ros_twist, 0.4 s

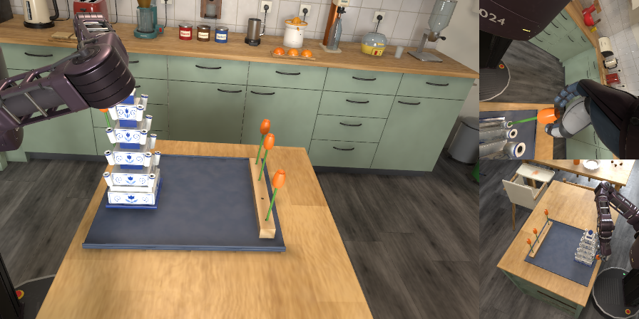R 316 28 1141, 32 0 -95, -50 85 -17, 41, tips 12 13 105, 20 66 105, 5 66 105, -8 34 55, -18 33 50. Base. Camera 294 -925 1534, 37 76 -54, 92 -38 9

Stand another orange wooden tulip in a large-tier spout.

twist: {linear: {x: 0.135, y: -0.014, z: 0.061}, angular: {x: 0.12, y: -0.09, z: -0.39}}
gripper: {position: 0.046}
thumb: {thumb_x: 0.000, thumb_y: 0.000, thumb_z: 0.000}
index: {index_x: 0.000, index_y: 0.000, index_z: 0.000}
middle: {middle_x: 0.000, middle_y: 0.000, middle_z: 0.000}
ring: {ring_x: 0.000, ring_y: 0.000, ring_z: 0.000}
little: {little_x: 0.000, little_y: 0.000, little_z: 0.000}
cmd_vel: {linear: {x: 0.000, y: 0.000}, angular: {z: 0.000}}
